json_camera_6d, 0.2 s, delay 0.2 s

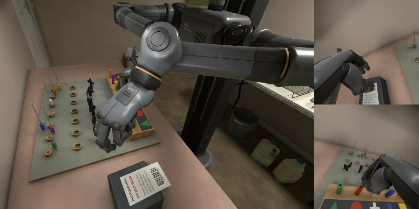R -107 -31 601, -17 92 36, -98 -11 -18, 0, tips 17 40 122, 24 51 124, 6 58 125, -14 43 56. L -90 74 373, -10 79 60, 65 -41 64, 35, tips 17 -21 124, 26 -73 125, 6 -72 125, -13 -40 66. Base. Camera 1315, 10 -79 -60
{"right": {"position": [-0.107, -0.031, 0.601], "rotation": [0.123, 0.385, -0.915, -0.977, -0.114, -0.180], "gripper": 0.000, "thumb": [0.017, 0.040, 0.122], "index": [0.024, 0.051, 0.124], "middle": [0.006, 0.058, 0.125], "ring": [-0.014, 0.043, 0.056]}, "left": {"position": [-0.090, 0.074, 0.373], "rotation": [-0.755, -0.455, 0.473, 0.649, -0.408, 0.643], "gripper": 0.035, "thumb": [0.017, -0.021, 0.124], "index": [0.026, -0.073, 0.125], "middle": [0.006, -0.072, 0.125], "ring": [-0.013, -0.040, 0.066]}, "base": [0.000, 0.000, 0.000]}

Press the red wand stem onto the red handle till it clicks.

{"right": {"position": [-0.107, -0.029, 0.603], "rotation": [0.122, 0.385, -0.915, -0.978, -0.110, -0.177], "gripper": 0.000, "thumb": [0.020, 0.063, 0.111], "index": [0.023, 0.041, 0.119], "middle": [0.006, 0.040, 0.115], "ring": [-0.014, 0.043, 0.056]}, "left": {"position": [-0.090, 0.073, 0.373], "rotation": [-0.755, -0.454, 0.473, 0.648, -0.407, 0.643], "gripper": 0.035, "thumb": [0.017, -0.020, 0.124], "index": [0.026, -0.073, 0.125], "middle": [0.006, -0.072, 0.125], "ring": [-0.013, -0.040, 0.066]}, "base": [0.000, 0.000, 0.000]}
